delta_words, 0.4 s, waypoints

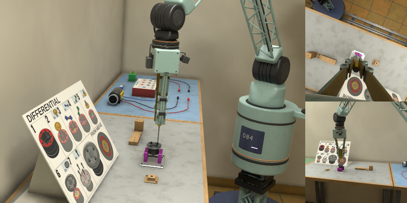R 55 416 1271, 0 100 0, 13 0 -99, 21. Base. Camera 584, 2 28 96, 100 -7 0

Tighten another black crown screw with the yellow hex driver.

R down 4 ccw 1 close 21 B500500500
